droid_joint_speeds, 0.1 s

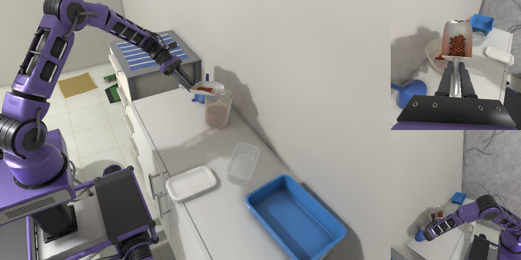R joints -40 45 -12 87 -56 68 -53, 595 116 171, 40 -76 -52, -89 -46 -2, 16. Torso joints 86. Camera 223 -680 799, 31 64 -70, 90 -44 1

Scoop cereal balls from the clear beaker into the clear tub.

[0.24, -0.30, -0.14, 0.64, -0.23, -0.54, 0.16, 1.00, 0.000]
